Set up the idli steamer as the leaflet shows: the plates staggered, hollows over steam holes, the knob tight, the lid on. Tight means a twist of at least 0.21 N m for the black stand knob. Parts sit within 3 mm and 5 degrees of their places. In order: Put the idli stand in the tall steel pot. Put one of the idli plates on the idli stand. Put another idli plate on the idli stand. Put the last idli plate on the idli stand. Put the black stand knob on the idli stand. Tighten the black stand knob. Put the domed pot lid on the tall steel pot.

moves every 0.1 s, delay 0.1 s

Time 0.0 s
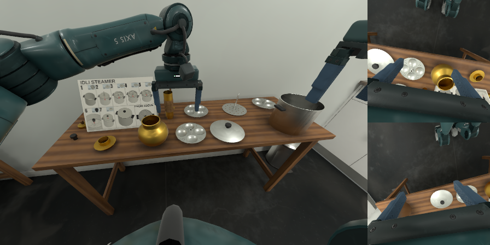C538 R584533310500600499400500492110e623499249 L497554335501600500400501492110e432516301

hold
R500497500 L500497500
R500490500e500491500 L500490500e500491500
R500482500e500482500 L500482500e500482500
R500477500e500477500 L500477500e500477500
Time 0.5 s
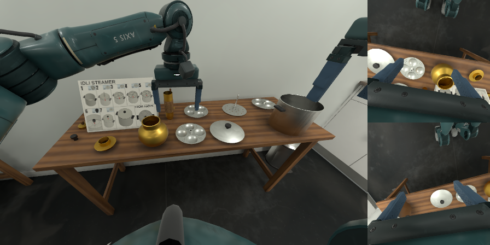C538 R584532310500600499400500492110e623499249 L497553335501600500400501492110e432516301

R500478500e500478500 L500478500e500478500
R500481500e501480500 L500481500e500479500
R500490500e501488500 L500490500e499487500
Le499496500
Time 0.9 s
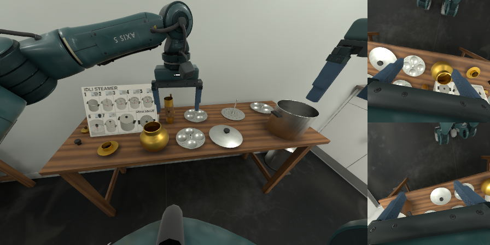C538 R584533310500600499400500492110e623499249 L497554335501600500400501492110e432516301

hold
hold
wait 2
R501500500
R503501500500501501500
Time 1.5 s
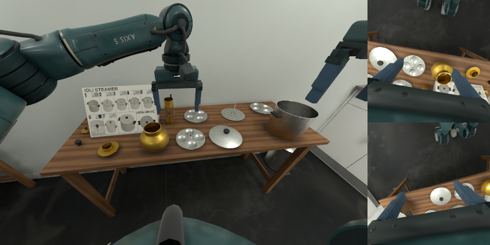C538 R584533310500600499400500492110e623499249 L497554335501600500400501492110e432516301

R505502499501503502500
R507504498501505502500e504505493
R508506497501505503500e505506491
R509508497501506504500e507509490
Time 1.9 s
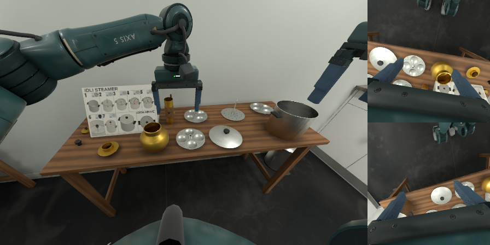C538 R587534309498600500400498497110e625502247 L497554335501600500400501492110e432516301

R511510497501507505500e509513490
R511511498501508505500e509516490
R511513498501508506500e510519490
R509516498500508507500e510520491 L500499500
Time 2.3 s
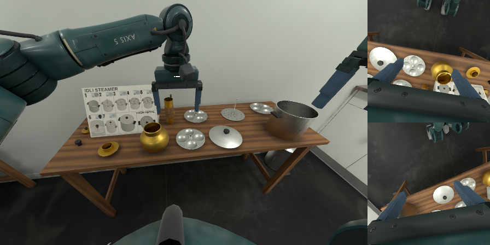C538 R591539308490600502401490507110e629509243 L497554335501600500400501492110e432516301

R507519498500508508500e511524492
R504521499500508509500e511527493
R500522501500507510500e510529495
R495523502499506510500
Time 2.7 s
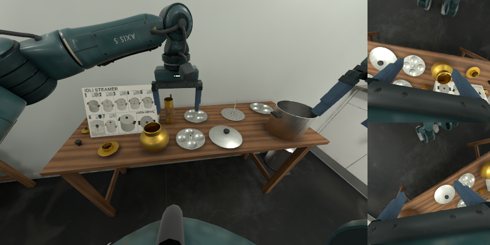C538 R593547308478598504404478519110e633520240 L497554335501600500400501492110e432516301

R490524503499504510500
R484524505499503509500e506530507
R479523506498502509500e505532513
R474521507498500509500e504530517
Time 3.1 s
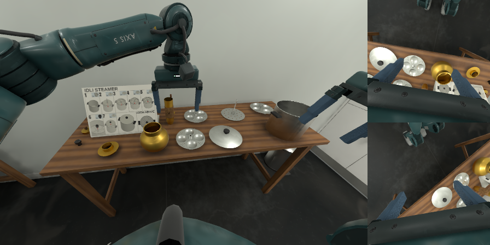C538 R588557309465594505410465525110e636533243 L497554335501600500400501492110e432516301

R468520508498498508500e500527521
R463517507498496507500e498525526
R460515506498495506500e496520528 Le501499500
R458512505498495504500e494513530 Le501499500
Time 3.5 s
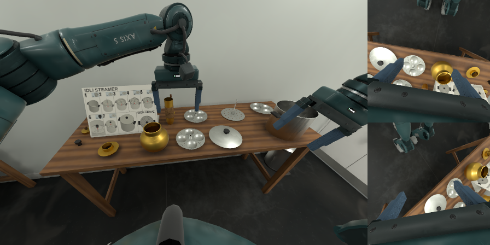C538 R574565312454589500413456523110e635543253 L497554335501600500400501492110e432516301

R455510503499493502500e493508533
R455509500499492500500e490504535
R457508498499492499500e489498534
R460506496500493497500e488494532
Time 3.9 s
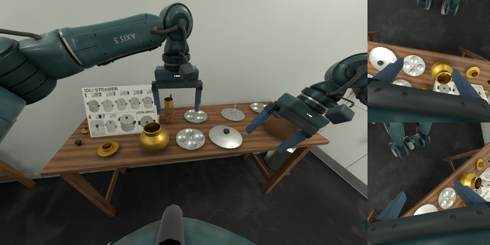C538 R555569313453588493412455515110e631545268 L497554335501600500400501492110e432516301

R465506494501493495500e487489531
R468507492501493494500e485484529 Le500500500
R472507491501493492500e485480526
R478507491502494491500e484478523
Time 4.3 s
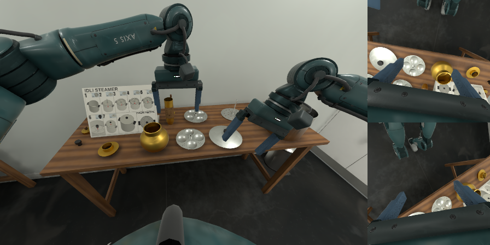C538 R541572310461592490408462505110e624539280 L497554335501600500400501492110e432516301

R483507492502495491500e484475519
R487507493503496491500e485474515
R491507494503497490500e485474513
R495507495503498490500e486475510
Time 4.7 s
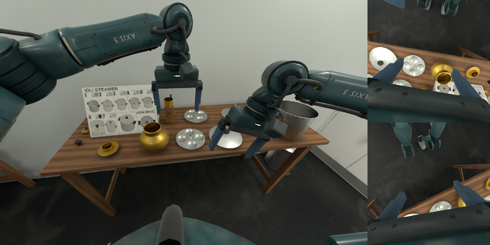C538 R534575306475596491403475497110e618528287 L497554335501600500400501492110e432516301

R499507496503499490500e487475507
R501506497503500491500e489477504
R503505498503500492500e490479502
R504504499503500493500e490481501
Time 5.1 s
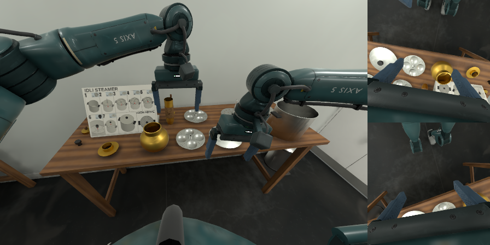C538 R534578305489599495401489495110e613518289 L497554335501600500400501492110e432516301

R504503499503500493500e491483501
R503503499502500494500e492486501
R503502500502500496500
R503501500
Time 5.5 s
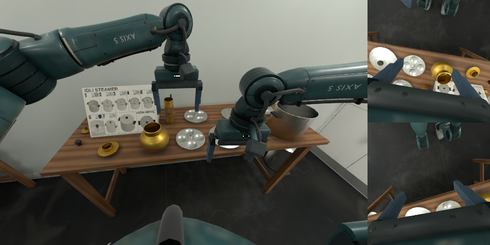C538 R536579305498600499400498495110e609513290 L497554335501600500400501492110e432516301

R502501500501501499500e499496499
hold
hold
hold
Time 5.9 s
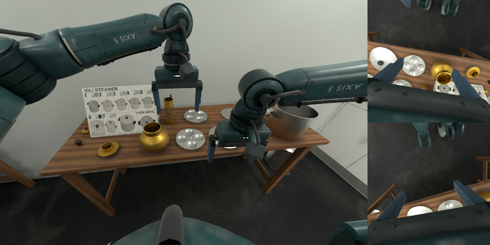C538 R536580305500600500400500496110e609512289 L497554335501600500400501492110e432516301

hold
hold
B501498499
B503496498
B505494497
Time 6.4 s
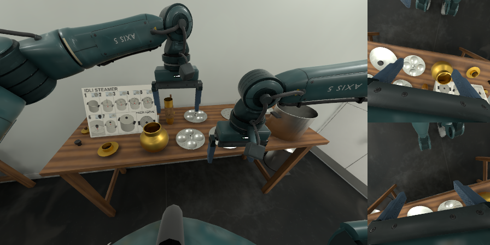C538 R536580305500600500400500496110e609512289 L497554335501600500400501492110e432516301

B506491496
B508489495
B510486494
B512484493
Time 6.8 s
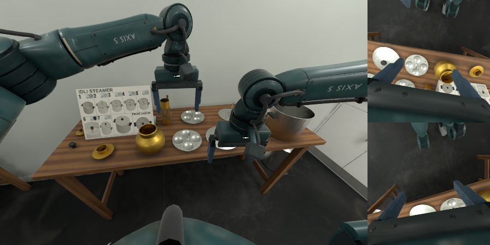C538 R536580305500600500400500496110e609512289 L497554335501600500400501492110e432516301

B513481492
B515480491
B516477490
B518475489
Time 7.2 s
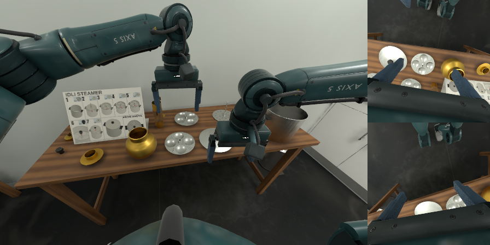C538 R536580305500600500400500496110e608512289 L497554335501600500400501492110e430516300

B519473488
B520471487
B521470487
B523468486
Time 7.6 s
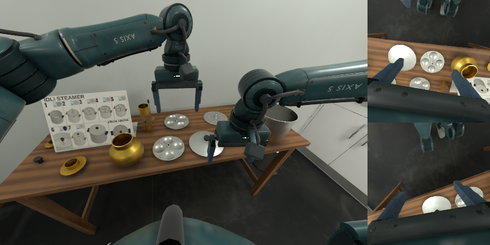C538 R536580305500600500400500496110e609512289 L497554335501600500400501492110e432516301

B524466485
B525465484
B526464484
B527462483
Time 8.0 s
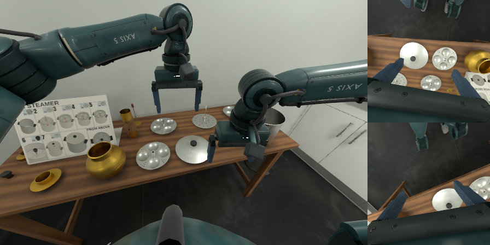C538 R536580305500600500400500496110e609512289 L497554335501600500400501492110e432516301

B527461483
B528461483
B528460482
B529459482
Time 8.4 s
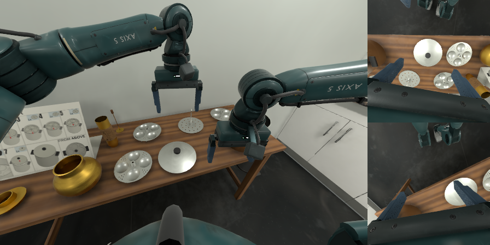C538 R536580305500600500400500496110e609512289 L497554335501600500400501492110e432516301

B529459482
B530458481
B530457481
B529457481
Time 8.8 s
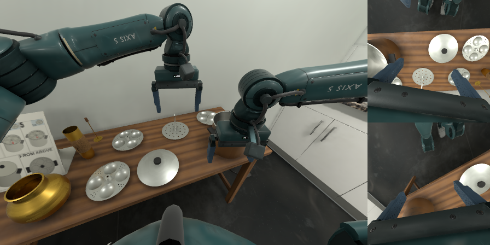C538 R536580305500600500400500496110e607512288 L497554335501600500400501492110e429516298

B529458482
B529459482
B529459482
B528460482
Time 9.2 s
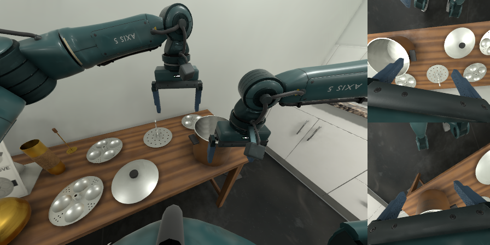C538 R536580305500600500400500496110e609512289 L497554335501600500400501492110e432516301

B528460482
B528460482
B527462483
B526464484
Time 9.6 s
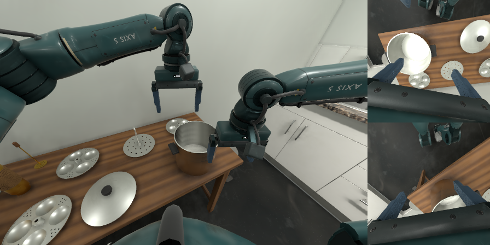C538 R536580304500600500400500496110e609512289 L497554335501600500400501492110e431516300

B525464484
B524465485
B524467485
B523469486
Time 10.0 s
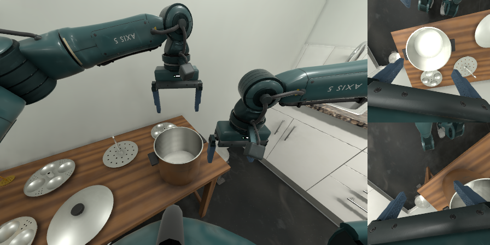C538 R536580305500600500400500496110e609512289 L497554335501600500400501492110e431516301

B521470487
B519472488
B518474488
B517476489
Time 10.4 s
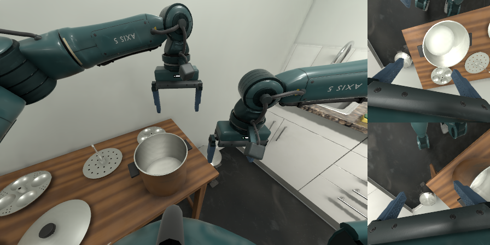C538 R536580305500600500400500496110e607512289 L497554335501600500400501492110e430516299

B516479491
B514481492
B512483492
B510485493
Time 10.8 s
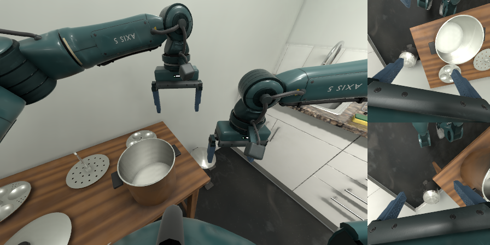C538 R536580305500600500400500496110e608512289 L497554335501600500400501492110e431516300

B509487494
B507490496
B506493497
B504495498
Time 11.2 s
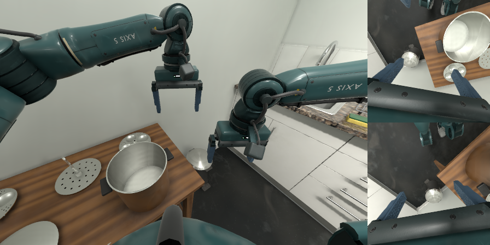C538 R536580305500600500400500496110e609512289 L497554335501600500400501492110e432516301

hold
hold
hold
hold
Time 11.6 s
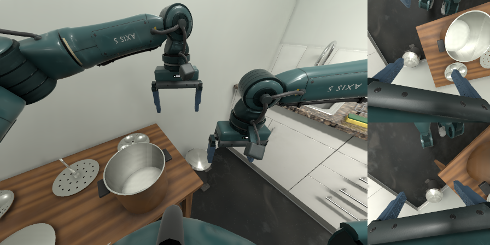C538 R536580305500600500400500496110e609512289 L497554335501600500400501492110e432516301

hold
L499500500500500500460
L492502499500500500460
L482506498500499500460
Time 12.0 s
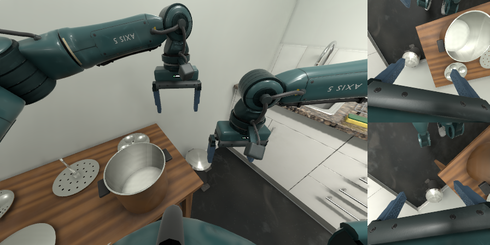C538 R536580305500600500400500496110e609512289 L496555334501600500400501492095e430516301

L469510498500499500460
L459513497500499500460
L453514496500499500460
L450515495499499500465
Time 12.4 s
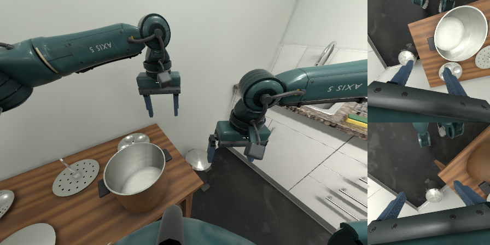C538 R536580305500600500400500496110e609512289 L481559333501600501400501490059e415520297

L449515495499498500500
L449516495
L450515495500499501500e461511476
L450515495500499501500e465510475
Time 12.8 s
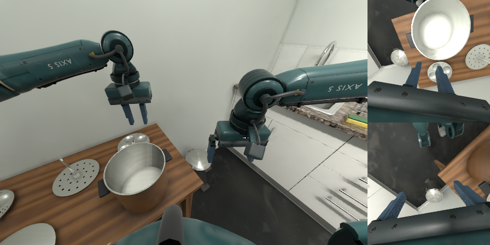C538 R536580305500600500400500496110e609512289 L462565331501600501401501489033e402524291

L449515495499498501500e467510473
L449516495499498500500e469512472
L450515496e472511471
L449515496500499500500
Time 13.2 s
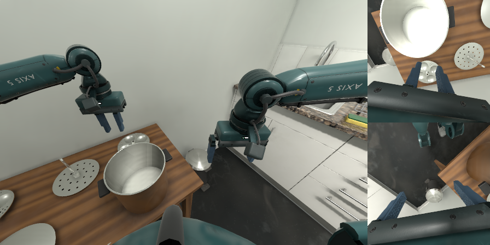C538 R536580305500600500400500496110e609512289 L440572329501600500401501486033e388529280

L450515495500498501500
L450516495
L450516495500499500500
L449516496500499500500
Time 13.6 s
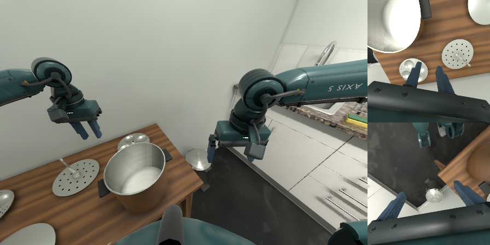C538 R536580305500600500400500496110e609512289 L416579327501600500401501484033e376535264

L450515496500498501500
L449515496
L449515495500498500500
L451516495
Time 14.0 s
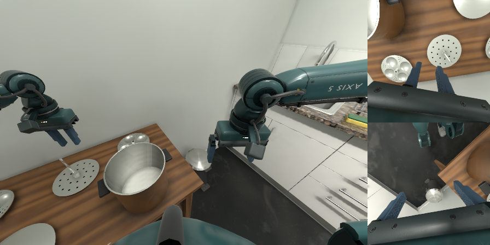C538 R536580305500600500400500496110e609512289 L395586325500600500402500482033e371539254

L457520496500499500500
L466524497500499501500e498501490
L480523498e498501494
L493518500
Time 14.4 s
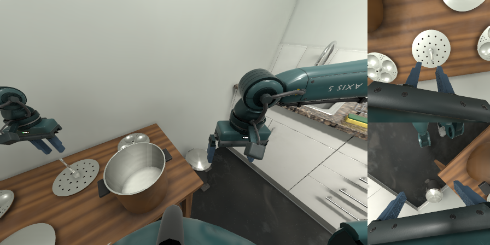C538 R536580305500600500400500496110e609512289 L380595323500600500402500481033e370540249

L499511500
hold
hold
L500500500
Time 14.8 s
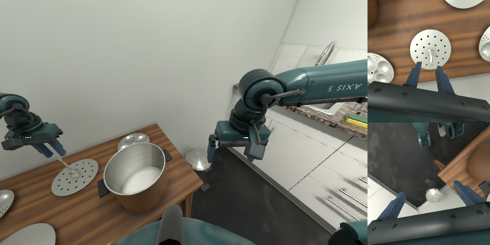C538 R536580305500600500400500496110e609512289 L380597323500600500402500481033e370541249

hold
hold
L493501502
L485501504
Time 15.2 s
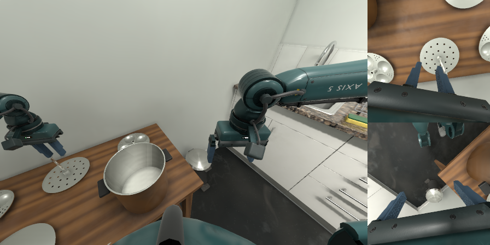C538 R536580305500600500400500496110e609512289 L379598324500600500402500480033e370541249

L476502506
L471503506
L474507505
L483512504
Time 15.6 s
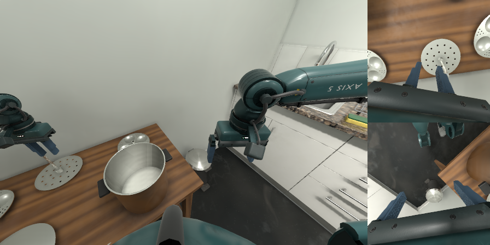C538 R536580305500600500400500496110e609512289 L368599326500600500402500481033e370541251

L492516502
L497519501
L500520500501500500500
L500520500
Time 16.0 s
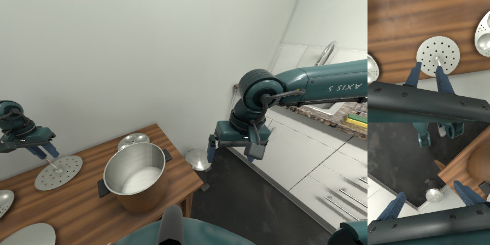C538 R536580305500600500400500496110e609512289 L366607326500600501402500481033e371543252

L500517500
L500514500
L500509500
hold
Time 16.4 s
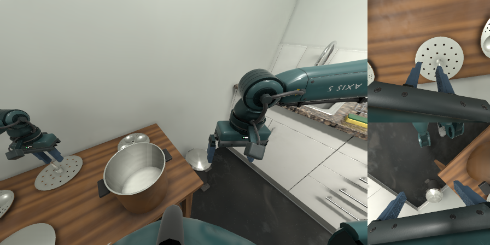C538 R536580305500600500400500496110e609512289 L366613326500600501402500480033e371545252

hold
L500499500500500500466
hold
hold
hold
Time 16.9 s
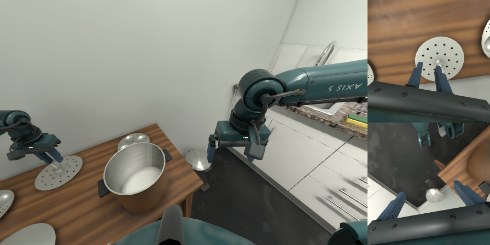C538 R536580305500600500400500496110e609512289 L366613327500600501402500481019e371545252

hold
hold
hold
hold
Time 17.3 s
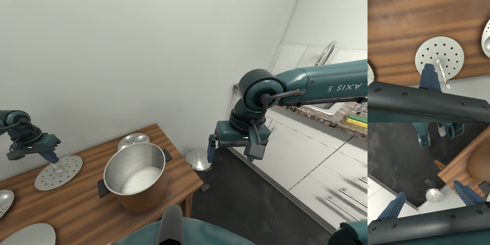C538 R536580305500600500400500496110e609512289 L366613327500600501402500481000e371545252

L500492500
L500483500500500500534
L500470501
L499463501500499500500
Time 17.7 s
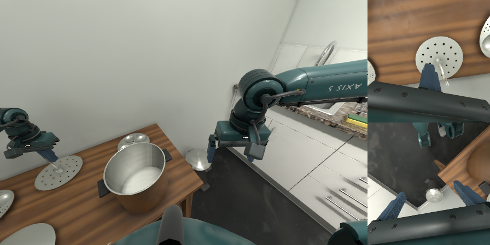C538 R536580305500600500400500496110e609512289 L366609327500600501402500480003e371544252

L494470502499494500500
L488481503499489500500
L484492504499485500500
L483497505500484500500
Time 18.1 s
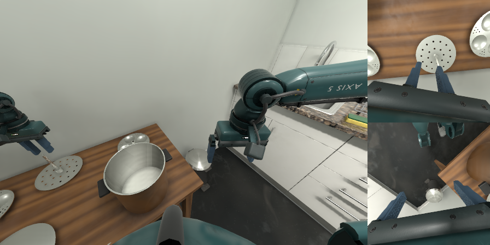C538 R536580305500600500400500496110e609512289 L363597327500600500405500470034e371541253

L483500504500484500500
L484500504500485501500
L488500503500489501500
L492500502500493500500
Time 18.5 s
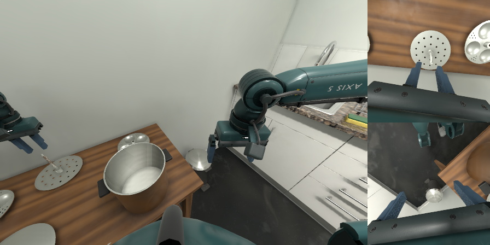C538 R536580305500600500400500496110e609512289 L356597329500600500414500449034e372542256

hold
hold
hold
L500508499
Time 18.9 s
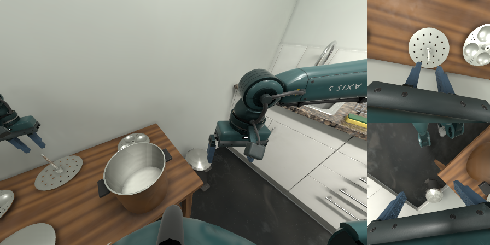C538 R536580305500600500400500496110e609512289 L355597329500600500416500446034e372542256

L500516499e498501498
L500521499501500500500e498502498
L500521499
L500521499
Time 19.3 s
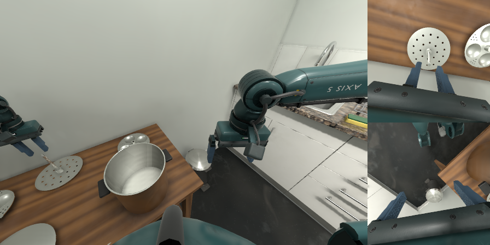C538 R536580305500600500400500496110e609512289 L355602329500600501416500446034e372542256

L500520500
L500519501
L500516501
L500509500
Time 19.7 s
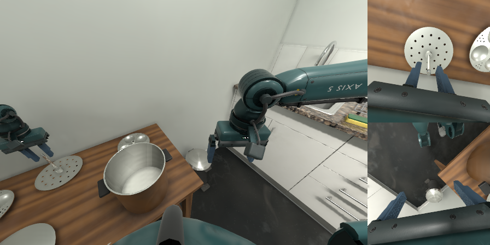C538 R536580305500600500400500496110e609512289 L355612329500600501416501446034e372545257

L500503500
hold
L500500500500500500466
hold
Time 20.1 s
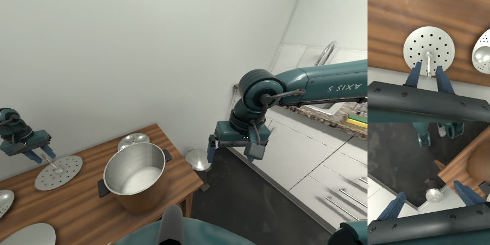C538 R536580305500600500400500496110e609512289 L355613329500600501416501446029e372545257

hold
hold
hold
hold
